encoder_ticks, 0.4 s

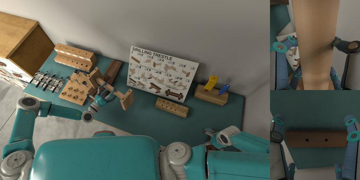R joints 56 121 -118 128 -107 32 -80, 131 -546 76, -1 -1 -100, 21 -98 0, 126, tips 0 -77 121, 76 0 121, 0 77 121, -76 0 121. L joints 63 37 -105 110 -50 -64 -14, 465 25 164, 79 -61 -2, 44 54 71, 78, tips 0 48 123, 44 0 123, 0 -43 122, -49 0 122. Torso joints 569. Base. Camera 28 -166 1025, 44 4 -90, -4 -100 -7
2691,3420,706,3503,832,2408,1136,126,0,-77,121,76,0,121,0,77,121,-76,0,121,2767,2473,855,3303,1485,1324,1894,78,0,48,123,44,0,123,0,-43,122,-49,0,122,569,0,0,2048

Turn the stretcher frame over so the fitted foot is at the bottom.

2690,3420,706,3503,831,2407,1136,126,0,-77,121,77,0,121,0,76,121,-77,0,121,2764,2483,854,3297,1473,1332,1904,63,0,4,107,-16,-4,87,6,14,83,6,-3,94,569,0,0,2048
